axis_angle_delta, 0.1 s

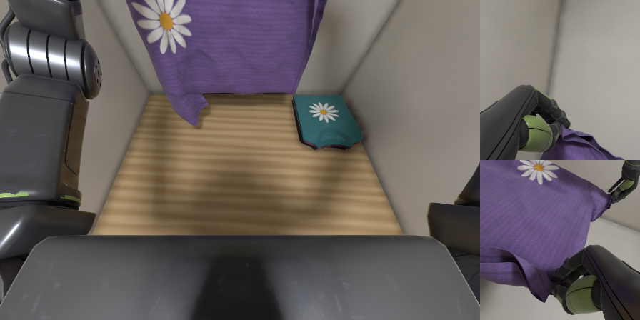R 672 -194 658, 93 -1 -36, 2 100 4, 0, tips 17 47 121, 23 60 126, 3 54 124, -12 51 122, -27 53 109. L 673 245 773, 95 0 -30, -22 -68 -70, 0, tips 11 -56 117, 23 -54 124, 2 -61 127, -13 -52 122, -28 -53 109. Base. Head 0 60. Camera 92 -1 644, 50 0 -87, 0 -100 0

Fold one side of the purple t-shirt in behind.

right position: 1.7 -1.1 0.1; rotation: 0.06 -1.00 0.01 0.4; thumb: 0.4 3.3 -2.2; index: -0.3 -2.7 -1.3; middle: 0.1 -0.8 -0.4; ring: 0.0 0.0 0.0; little: 0.0 0.0 0.0
left position: 1.7 -1.1 0.4; rotation: 0.03 -1.00 0.00 0.9; thumb: 0.9 -2.2 -1.5; index: -0.3 2.0 -1.1; middle: 0.3 1.7 -0.9; ring: 0.0 0.1 0.0
base: 0.0 0.0 0.0
head: -0.1 0.0
